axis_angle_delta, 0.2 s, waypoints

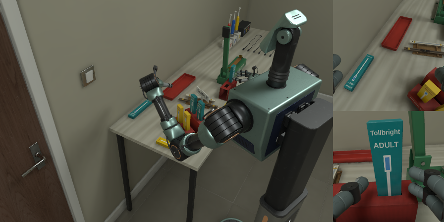R 629 -553 135, 93 32 -21, 32 -95 0, 52, tips 0 -35 146, 12 34 147, -12 34 147. L 642 88 323, 58 -61 -54, -75 -66 -7, 122, tips 0 70 145, 12 -69 147, -12 -69 147. Base. Camera -392 837 1130, 62 -49 -61, -62 -79 0

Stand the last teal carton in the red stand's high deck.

right position: -1.5 -0.5 0.3; rotation: 0.24 -0.92 0.31 0.1; gripper: 5.2; thumb: 0.0 -0.1 0.0; index: 0.0 0.0 0.0; middle: 0.0 0.1 0.0
left position: -0.1 0.0 0.0; gripper: 12.2; thumb: 0.0 0.1 0.0; index: 0.0 0.0 0.0; middle: 0.0 -0.1 0.0
base: 0.0 0.0 0.0
